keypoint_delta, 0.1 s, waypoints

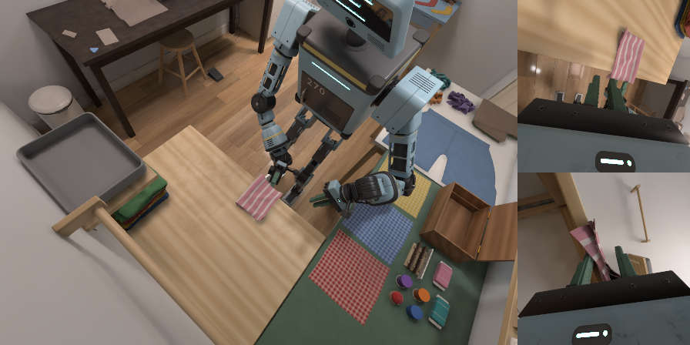R 193 950 448, -38 -33 -86, 13 -94 31, 41. L 332 817 325, -59 81 4, -67 -52 53, 16. Base. Camera 1709, 12 87 47, 99 -14 0

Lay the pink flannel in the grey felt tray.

R499488499500505502495522491 L501501499498497502498498502 B500499500
